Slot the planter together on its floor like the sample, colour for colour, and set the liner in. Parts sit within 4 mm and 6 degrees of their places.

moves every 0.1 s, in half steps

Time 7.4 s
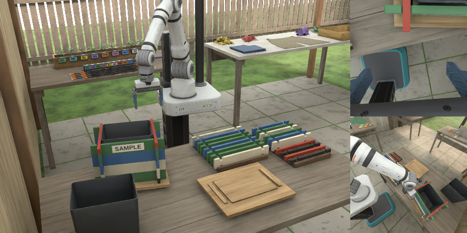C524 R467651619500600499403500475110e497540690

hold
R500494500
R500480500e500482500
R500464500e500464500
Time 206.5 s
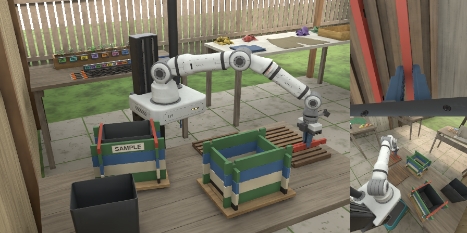C524 R654699601501600500537500407011e577600632

R477404485500510500500
R463404477500514500500
R454406472502518501500
R449408469501520502500
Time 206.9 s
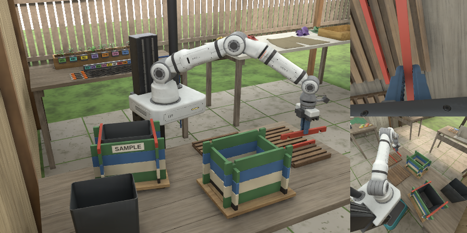C524 R646679596501600500527500404011e570582630

R449408467499520502500
R447410466500520500500
R447410466500522500500
R444418465499522502500
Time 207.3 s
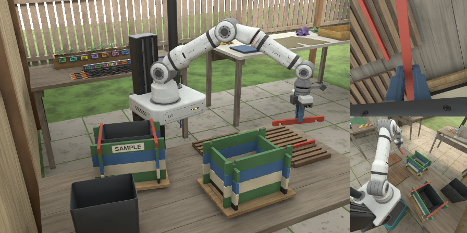C524 R636662589501600500513500401011e560566629

R440428462499524502500
R431446457502528501500
R423462451500530500500
R416480445500532500500
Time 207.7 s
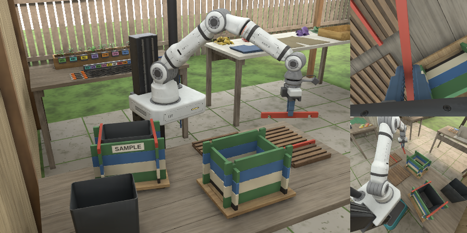C524 R622650580501600500493500400011e549555626

R410492443499536502500
R406496442499536502500
R408496442500536500500
R408496442500536500500
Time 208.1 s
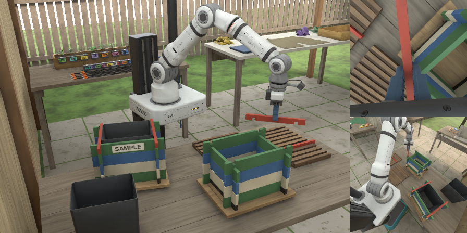C524 R600649566501600500464501407011e538549622

R409496440500536500500
R407496440499536502500
R406496442499538502500
R408498442500538500500
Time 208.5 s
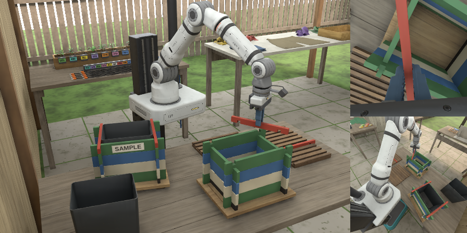C524 R583648555501600500443500418011e529546617

R408496442500536500500
R408496442499536502500
R408496442499536502500
R409496440500536500500
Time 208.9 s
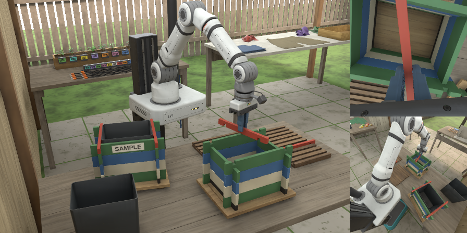C524 R564647542501600500423500436011e520545612

R408496442500536500500
R417498447499532502500
R432498455499528502500
R451498469500520500500
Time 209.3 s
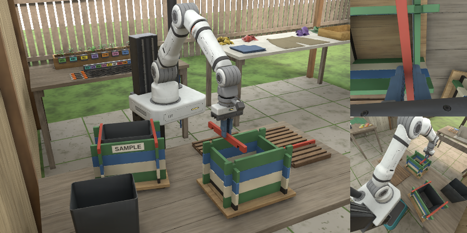C524 R545647529501600500409500458011e512546606

R468498482500512500500
R486498492
R497498497
hold
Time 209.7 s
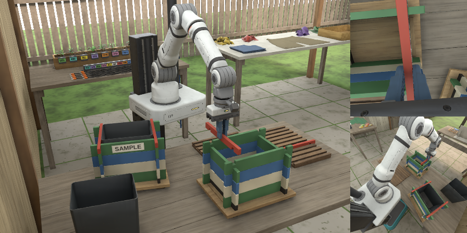C524 R542647528500600500408500461011e510547605

hold
R501506502
R502516501
R500528500
R499538502
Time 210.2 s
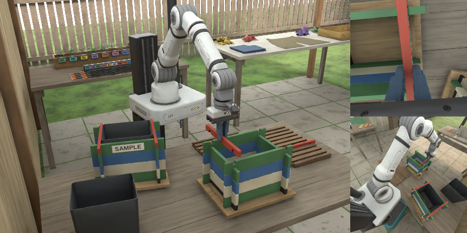C524 R542649528500600500408500461011e511548604

R499540502
R502536501
R500530500498502499500
R500528500
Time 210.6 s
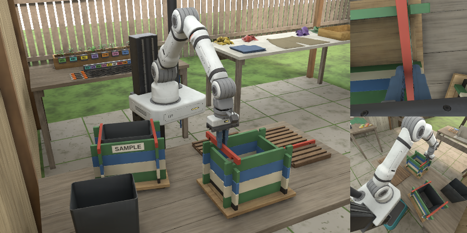C524 R542658528500600500408500462011e512550602

R500522500500500500500
R499522502
R500520500
R499516502
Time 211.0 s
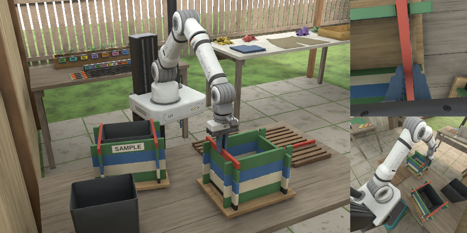C524 R542663528501600499408500462011e513552600

R500510500
R500506500
hold
hold
R500502500498500499513
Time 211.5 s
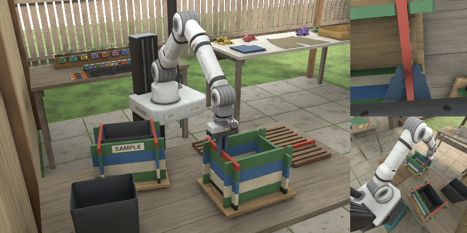C524 R542664528500600500408500462011e513553599

hold
hold
hold
R500496500
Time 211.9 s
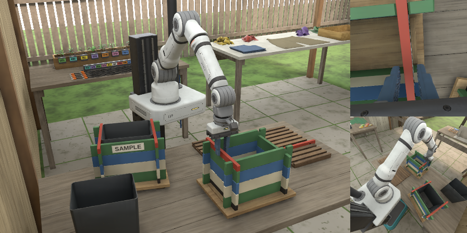C524 R542665528500600500408500462024e513553599

R500488500
R500476500
R505456504500498500500
R513444512500494500500
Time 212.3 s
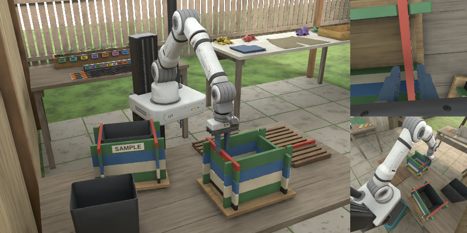C524 R542661528500600499408500462024e513551601

R528446525500488500500
R545458538500482500500
R564478552500474500500
R575494563500468500500
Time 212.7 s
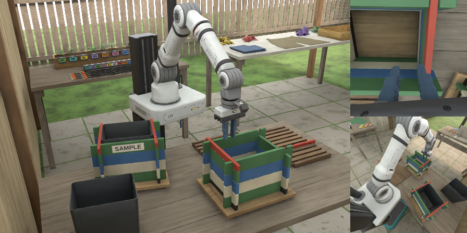C524 R550651534501600499412500452024e515546608

R582502569500464500500
R582502569500464500500
R582502568502466501500
R584502568502466501500
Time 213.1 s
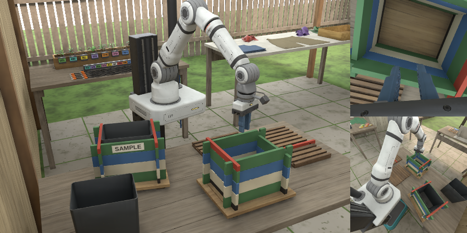C524 R569651551500600499430500429024e523544615

R584504568501464498500
R582504569501464498500
R582502569500466500500
R582502568500466500500
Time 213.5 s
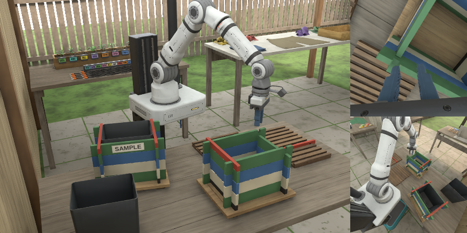C524 R587652566500600499450500413024e531544622

R582504568501464498500
R582508568501464498500
R581518567500466500500
R579528565500468500500
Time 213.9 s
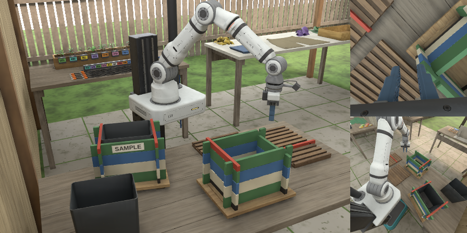C524 R604654580500600499475499403024e540547627

R576538561502470501500
R572546560501470498500
R570552560501470498500
R570554560500470500500
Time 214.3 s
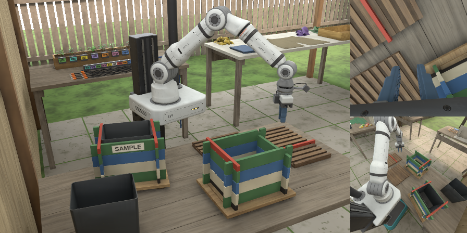C524 R620664594500600500497500400024e551555631

R573554558500470500500
R573554558501470498500
R570554560501470498500
R568552559500470500500
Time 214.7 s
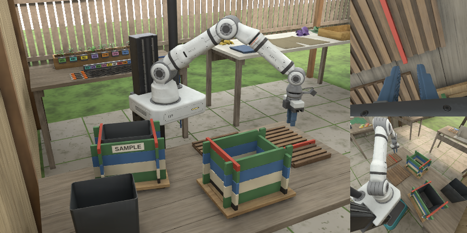C524 R635675606500600500519500402024e563566636

R564548554500472500500
R556542545501476498500
R539528532501484498500
R524516519501490498500
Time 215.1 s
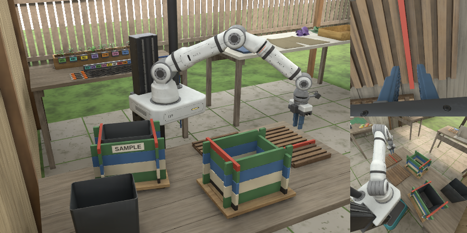C524 R647684616500600500536500407024e571577640

R512506510
hold
R500500500500500500500
hold
hold
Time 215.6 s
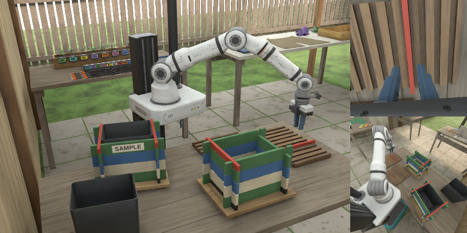C524 R648685617500600500538500408024e572578641

R501510498
R499522498
R498544499
R500564500
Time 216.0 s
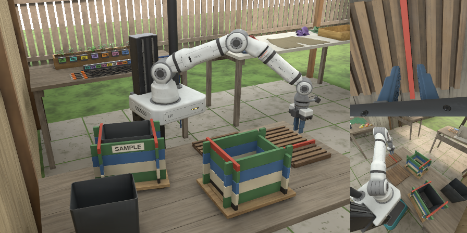C524 R648692617500600500538500408024e573581640

R500578500
R500580500
R498570499
R498554499
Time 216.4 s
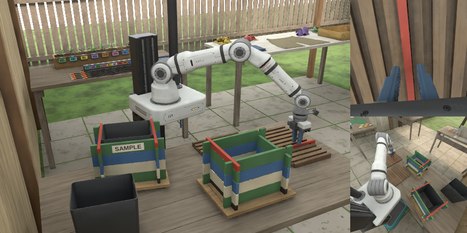C524 R648708617500600500538500408024e577592639

R500534500
R500518500
hold
hold
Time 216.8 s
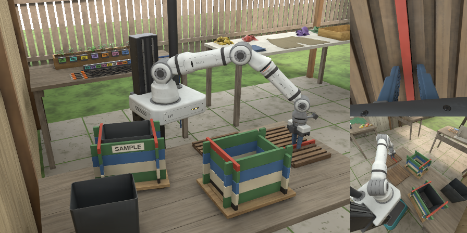C524 R648711617501600500538500408024e578596639

R500500500500500500476
hold
hold
hold
hold
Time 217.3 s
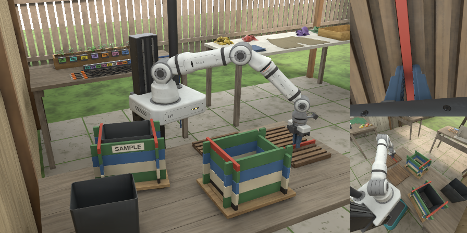C524 R648712617500600500538500408012e578596639

hold
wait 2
R500486500
R500472500
R498450499
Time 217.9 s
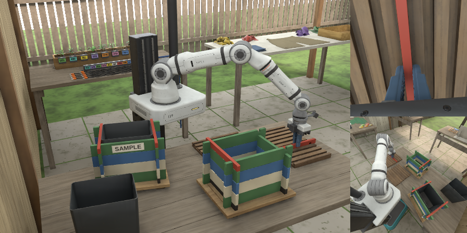C524 R649710617501600500538500408011e578594639

R495432496500504500500
R489420488500510500500
R481418478500516500500
R471426464500524500500
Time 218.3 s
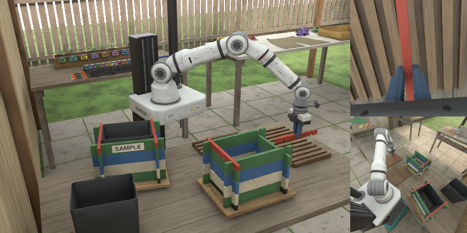C524 R646693614501600500532500405011e573582639

R463434454500530500500
R457440448499534502500
R457442446499536502500
R457442446500536500500
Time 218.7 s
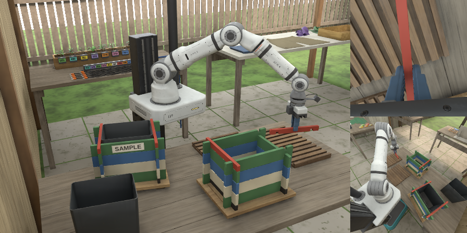C524 R638680604501600500508500400011e565571634

R455442445500538500500
R455442447500538500500
R457444448500536500500
R457442446500536500500
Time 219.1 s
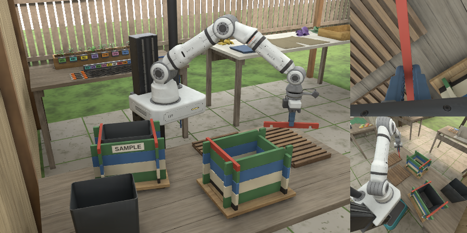C524 R629668592501600500481500402011e557562630

R455442445499536502500
R455442445499536502500
R457444446500536500500
R457452446500536500500
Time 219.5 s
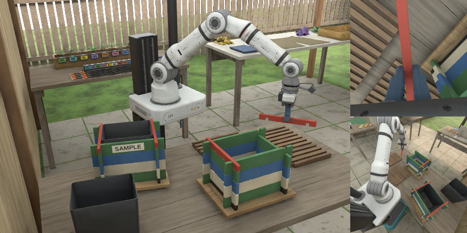C524 R620657582501600500458500409011e549556626

R455462447500536500500
R457472446500536500500
R457482446500538500500
R457488446500538500500
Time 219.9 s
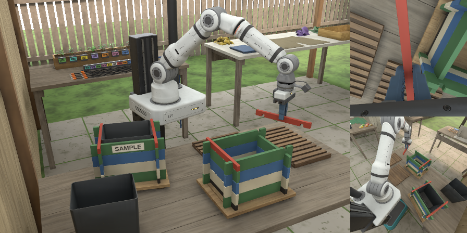C524 R610649569501600500432501426011e543553622

R457492446500536500500
R455492447499536502500
R457494448499536502500
R459494453500532500500
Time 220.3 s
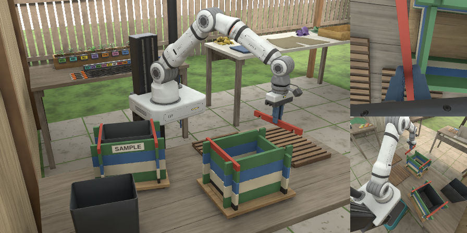C524 R601648557500600500415500447011e539553617

R466496459500528500500
R477496471500520500500
R487498482500512500500
R494498492
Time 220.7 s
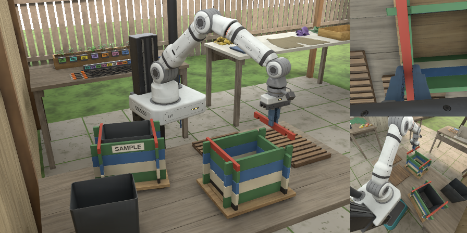C524 R596647551501600500408501461011e536554613

hold
hold
R499500502
R499502502
R499506502
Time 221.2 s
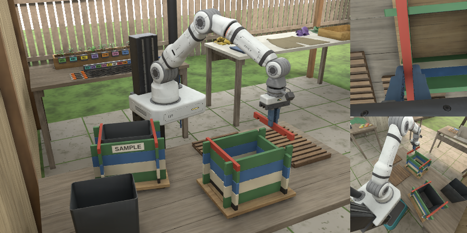C524 R595647550501600500408501461011e536554613

R500514500
R500528500
R498538499
R498540501
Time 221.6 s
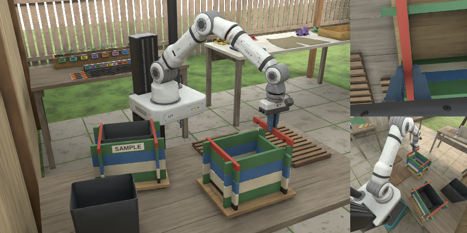C524 R595654550500600500408500461011e537555612

R500536500
R499532502
R500526500
R500522500
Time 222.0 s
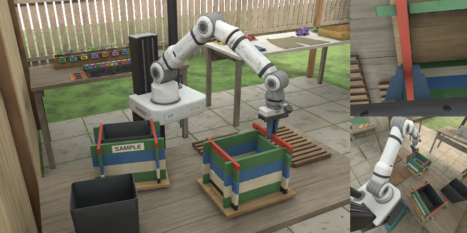C524 R595660550500600500408500461011e539558610

R500520500
R500518500
R500516500
R500512500
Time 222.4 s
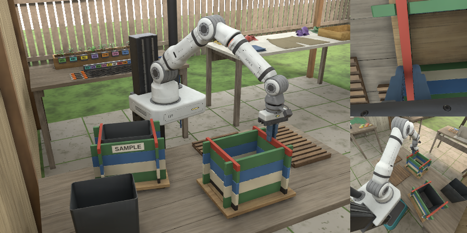C524 R595664550501600500408500461011e540560609

R500506500
R500504500
hold
hold
R500500500
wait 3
R500500500500500500513
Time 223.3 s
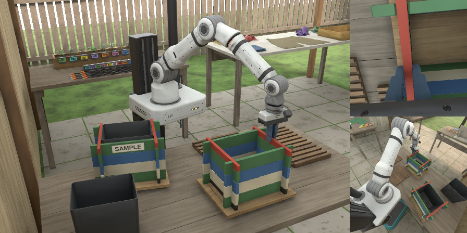C524 R595664550501600500408501461011e540560609

hold
hold
hold
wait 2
R500496500
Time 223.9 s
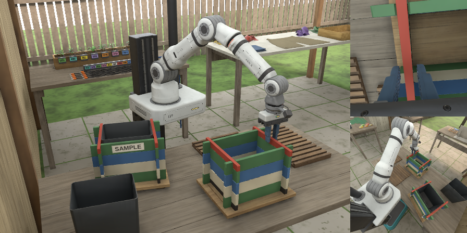C524 R595664550501600500408500461024e540560609

R500486500
R498472501
R490454499
R477444493500496500500
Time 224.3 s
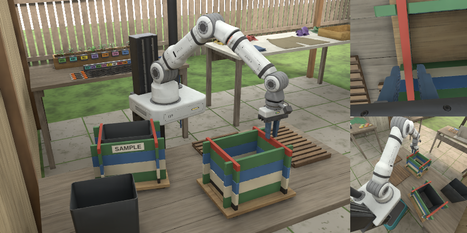C524 R595659550501600500408500461024e538557611

R458446486500490500500
R437458482500484500500
R416476474499478502500
R403488470499476502500
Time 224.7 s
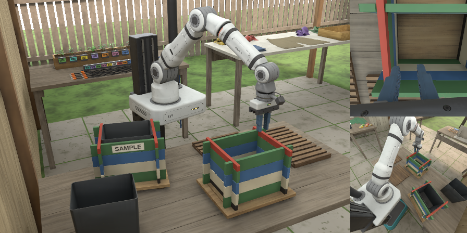C524 R582650546500600500413500451024e530550612

R397494468500476500500
R397494468500474500500
R397494468499474502500
R397496468499474502500
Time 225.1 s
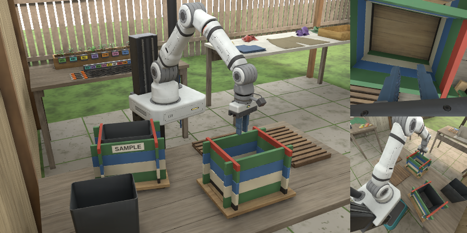C524 R560649539500600499423500436024e519546610

R397496466499474502500
R397496466499474502500
R397496468499476502500
R397494468500476500500
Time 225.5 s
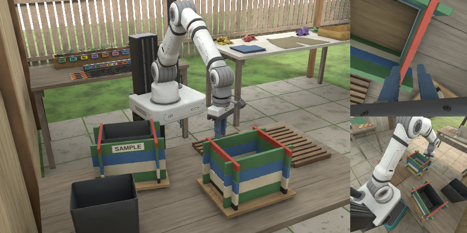C524 R538648532500600499437499423024e509544608

R397494468498474499500
R397494468498474501500
R399494469499474502500
R399496467499474502500
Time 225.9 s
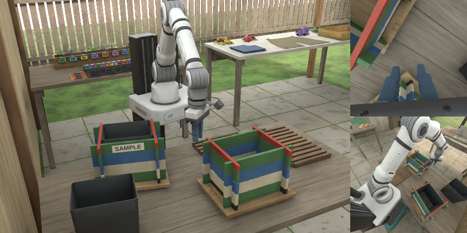C524 R516647525500600498453498412024e499543605

R397496466499474502500
R397496468499474502500
R397494468500474500500
R397494468500476500500
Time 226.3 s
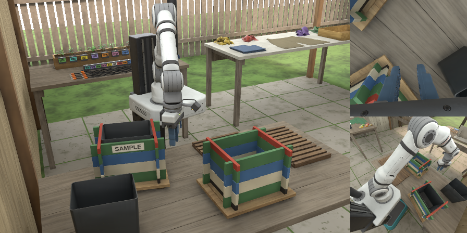C524 R494646517500600498471498404024e489546601

R397496466498476501500
R399496467498474501500
R399496469500474500500
R397494468500474500500
